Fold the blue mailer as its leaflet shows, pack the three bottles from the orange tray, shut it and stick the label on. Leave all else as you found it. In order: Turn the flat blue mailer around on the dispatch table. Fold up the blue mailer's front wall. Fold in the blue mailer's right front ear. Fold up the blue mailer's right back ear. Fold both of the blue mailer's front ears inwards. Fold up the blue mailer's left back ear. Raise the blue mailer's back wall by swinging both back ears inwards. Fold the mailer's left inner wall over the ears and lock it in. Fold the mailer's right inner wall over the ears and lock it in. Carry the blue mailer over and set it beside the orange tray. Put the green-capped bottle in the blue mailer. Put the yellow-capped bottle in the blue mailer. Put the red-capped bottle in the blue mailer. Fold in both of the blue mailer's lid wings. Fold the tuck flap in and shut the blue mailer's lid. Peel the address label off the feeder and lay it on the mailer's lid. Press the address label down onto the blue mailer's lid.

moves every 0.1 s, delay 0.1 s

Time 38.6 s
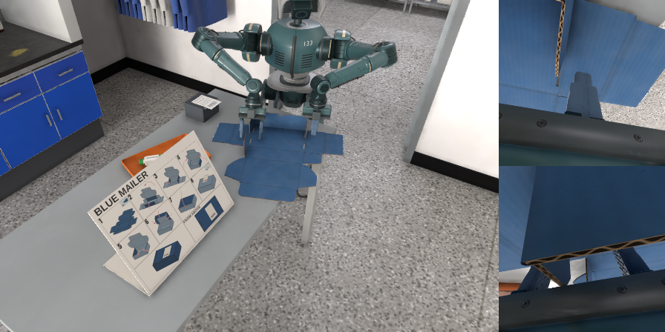C541 R499743570492588452599500483070e449661637 L565732562498599490598501482000e633662599

L515500454495500501500
L515500454495500501500
L514500458495500500500
L508501474
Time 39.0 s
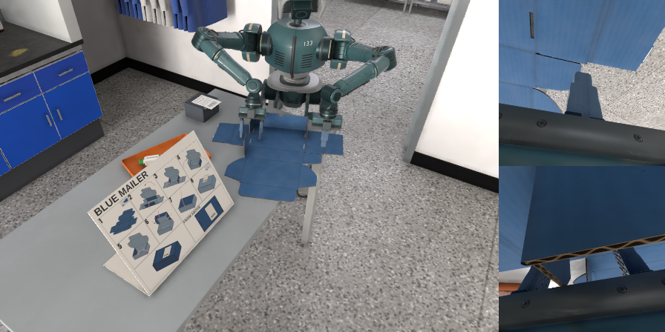C541 R499743570492588452599500483070e449661637 L572732542496598483598501482000e632666597

L502500491
L499500499499500500500
hold
hold
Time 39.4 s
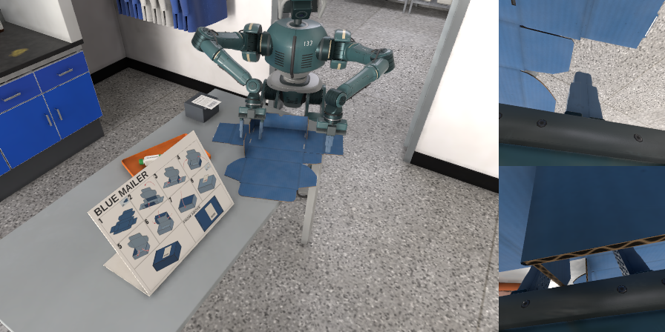C541 R499743570492588452599500483070e449661637 L574732535496598480598500482000e631668596

hold
hold
hold
L499502499
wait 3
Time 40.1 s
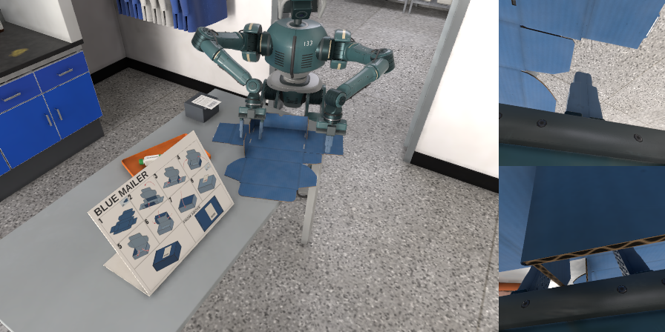C541 R499743570492588452599500483070e449661637 L574732535496598479598500482000e631668596

L502514501
L504527503500501500500
L502528502
L496521501e495505497
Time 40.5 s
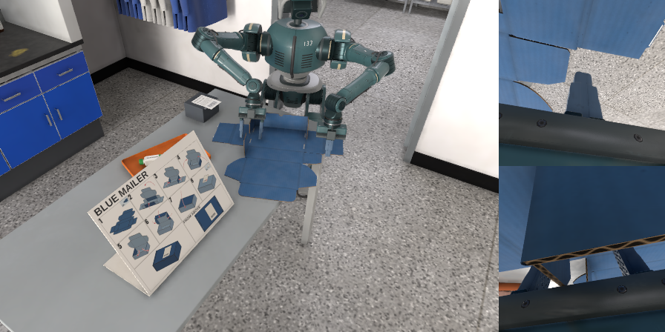C541 R499743570492588452599500483070e449661637 L575739536496598479598500481000e632670596

L491512501
L489504501
L491500501
L494499500
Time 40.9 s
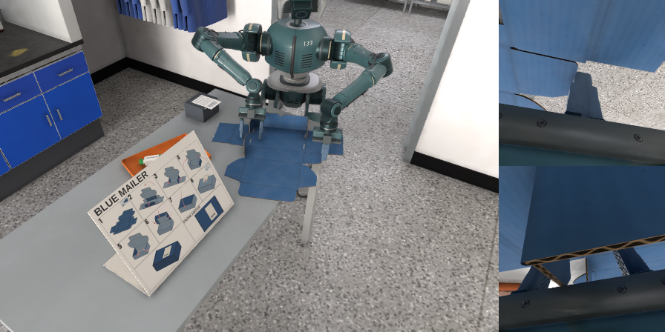C541 R499743570492588452599500483070e449661637 L572743537496598479598500482000e630671595

L494498501
L495496501
L495494501
L495492501
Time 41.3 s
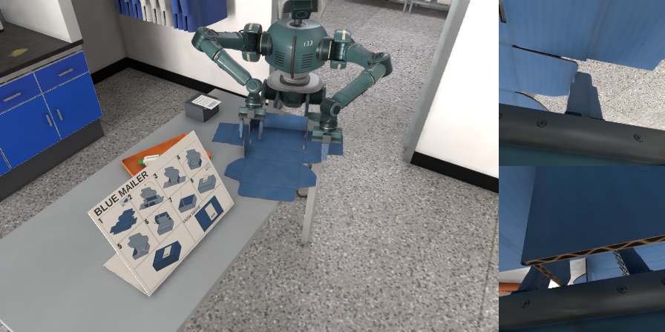C541 R498743570492588452598500483070e449661637 L572742536497598479598499482000e629671595

L494489502
L494487502
L495491502
L496497501
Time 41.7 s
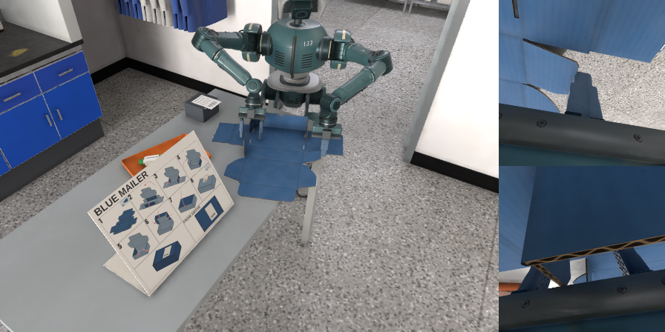C541 R498743570492588452598500483070e449661637 L570737537497598479598500482000e629669595

hold
hold
L491491501
L484481501
L477481503
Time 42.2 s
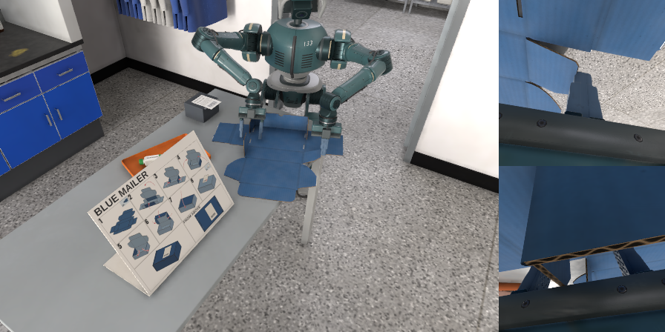C541 R498743570492588452598500483070e449661637 L570737537497598479598499482000e628668595

L474488504
L470495505
L469501505
L471501504
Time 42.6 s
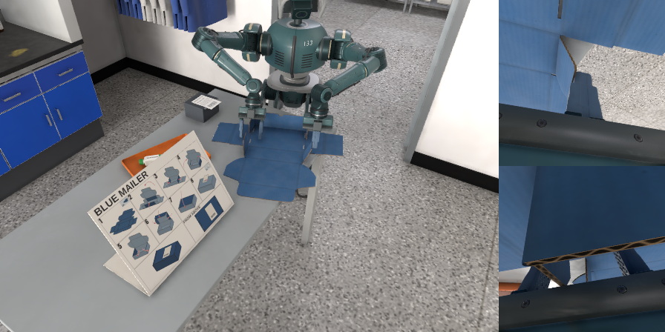C541 R498743570492587452598500482070e449661637 L559729539496598479598500481000e621666595

L473504504
L474509504
L476514503
L480519503
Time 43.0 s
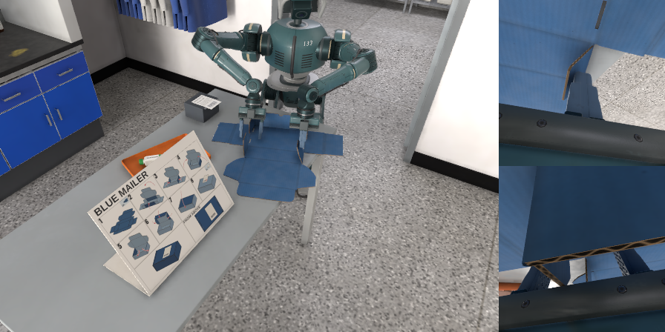C541 R498743570492587452598500482070e449661637 L548730541496598479598500481000e612667593

L485521502e487507499
L490520501
L494516500
L498510499
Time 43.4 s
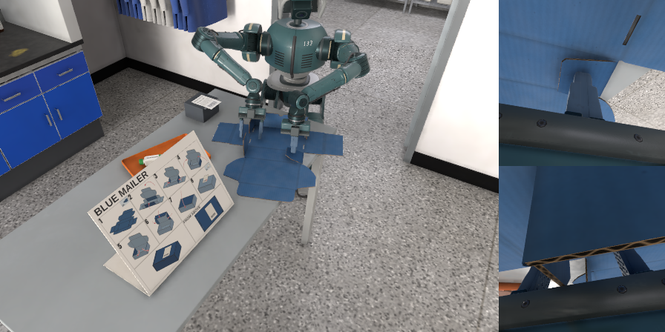C541 R498743570492587452598500482070e449661637 L541739542496598479598500481000e605670593

L500502499
L504489498
L510474497501501500540
L515468496504500499500
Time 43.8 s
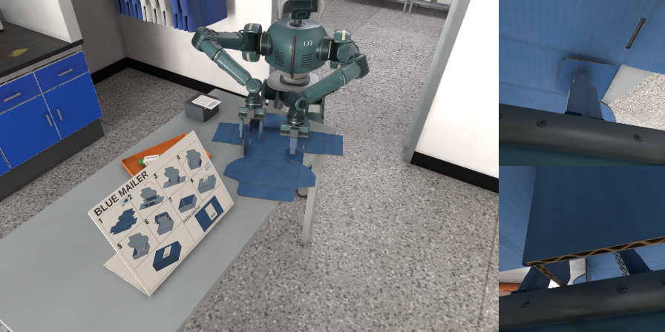C541 R498743570492587452598500482070e449661637 L541738542496598480598500481000e605670593

L515472495508500498500
L511475494511500498500
L508477495513500498500
L508485498510500498500
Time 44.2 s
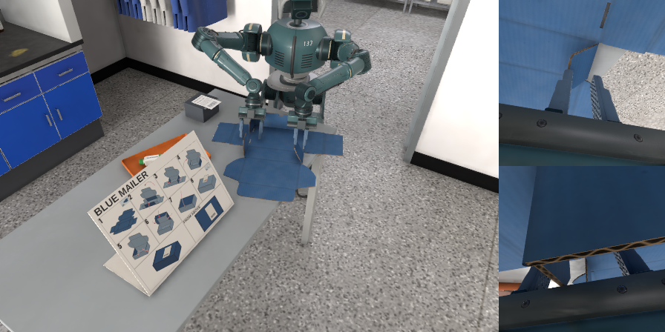C541 R498743570492587452598500482070e449661637 L547725540498599490598500481029e606667594

L509493500506500499500
L508502500
L506509499
L503517499
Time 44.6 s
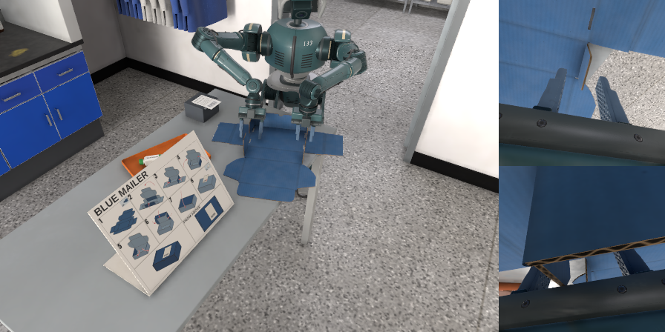C541 R498743570492587452598500482070e449661637 L551721540499600500598501481040e604667594

L500521499
L499515499
hold
hold
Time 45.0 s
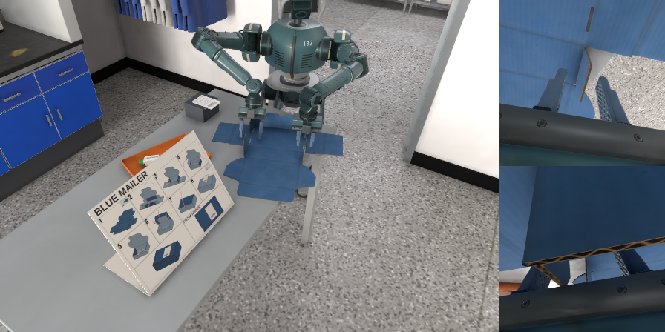C541 R498743570492587452598500482070e449661637 L551728540500600500598500481040e605670593

L500501500500500499460
hold
L499501499
hold
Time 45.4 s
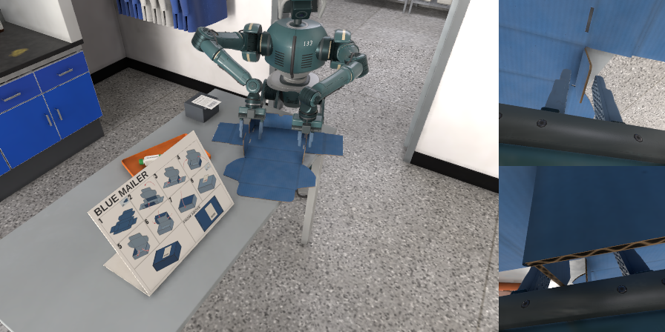C541 R498743570492587452598500482070e449661637 L551728540500600500598500481025e605670593

hold
hold
hold
hold
